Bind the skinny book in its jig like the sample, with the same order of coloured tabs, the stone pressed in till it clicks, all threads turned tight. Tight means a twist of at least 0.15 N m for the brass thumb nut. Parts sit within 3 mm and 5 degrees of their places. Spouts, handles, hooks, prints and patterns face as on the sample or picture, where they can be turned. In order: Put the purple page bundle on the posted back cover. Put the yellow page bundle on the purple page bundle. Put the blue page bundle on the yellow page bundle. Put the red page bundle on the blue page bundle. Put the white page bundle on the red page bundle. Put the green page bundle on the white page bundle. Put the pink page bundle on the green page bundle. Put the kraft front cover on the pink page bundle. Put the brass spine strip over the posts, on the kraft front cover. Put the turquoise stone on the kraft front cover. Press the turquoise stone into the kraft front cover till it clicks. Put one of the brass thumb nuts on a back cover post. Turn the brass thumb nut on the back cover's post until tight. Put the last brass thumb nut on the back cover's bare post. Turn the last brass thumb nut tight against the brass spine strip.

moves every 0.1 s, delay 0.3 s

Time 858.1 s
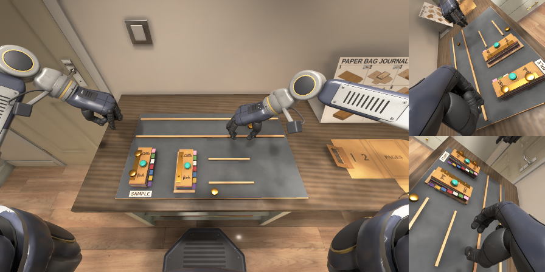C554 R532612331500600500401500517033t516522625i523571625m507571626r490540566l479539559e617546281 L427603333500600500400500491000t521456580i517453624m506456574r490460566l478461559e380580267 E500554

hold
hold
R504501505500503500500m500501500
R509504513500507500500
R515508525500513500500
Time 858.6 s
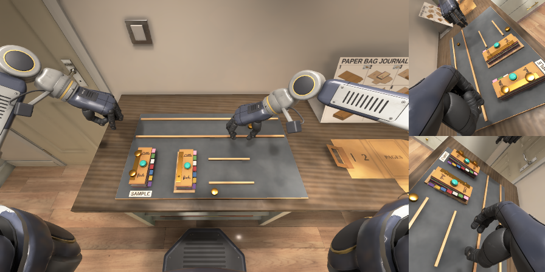C554 R532613331500600500401500517033t516522625i523571625m507571626r490540566l479539559e617546281 L427603333500600500400500491000t521456580i517453624m506456574r490460566l478461559e380581267 E500554

R520512534500517500500e499503503
R524514541500520500500e496502507
R527515544501522500500e496502507
R527516545501523500500e494504510
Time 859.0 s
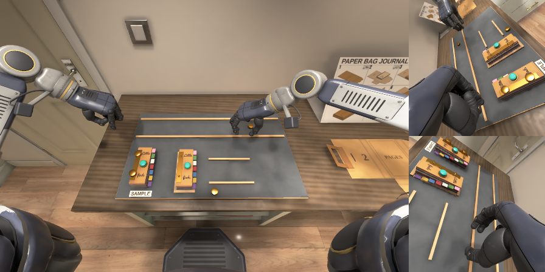C554 R538616342500600500406500534034t516522625i523571625m507572626r490540566l479539559e617547282 L427603333500600500400500491000t521456580i517453624m506456574r490460566l478461559e380581267 E500554

R525518542501522500500e492506513
R519524532501516500500e492509513
R513529520501511500500e493514512
R506527509
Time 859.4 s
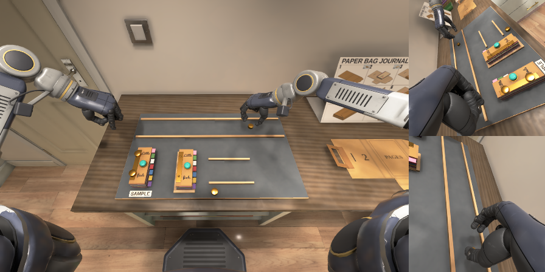C554 R548622359499600500420500560034t516522625i523571625m507572626r490540566l479539559e615548284 L427602333500600500400500491000t521456580i517453624m506456574r490460566l478461559e380580267 E500554

R502520503500502500500
R500510499
hold
hold
